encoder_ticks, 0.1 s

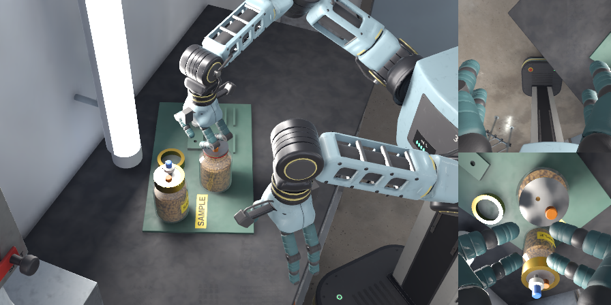R joints -45 137 40 83 -57 81 98, 524 -314 167, -1 -1 -100, -26 97 0, 26, tips 19 -21 109, 19 21 109, -19 20 109, -19 -20 109. L joints 124 -7 -130 20 -38 109 -66, 569 84 321, 0 0 -100, 0 -100 0, 112, tips 19 66 131, 19 -66 131, -19 -66 131, -19 66 131. Torso joints 618. Base. Camera 909 509 1122, -32 -59 -74, -89 46 2
1539,3607,2508,2995,1400,2972,3166,26,19,-21,109,19,21,109,-19,20,109,-19,-20,109,3464,1965,564,2274,1616,3290,1292,112,19,66,131,19,-66,131,-19,-66,131,-19,66,131,618,0,0,2048

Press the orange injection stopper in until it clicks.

1539,3607,2508,2995,1399,2972,3166,53,19,-39,126,19,40,126,-19,40,126,-19,-40,126,3464,1965,564,2273,1616,3290,1292,112,19,66,131,19,-66,131,-19,-66,131,-19,66,131,618,0,0,2048
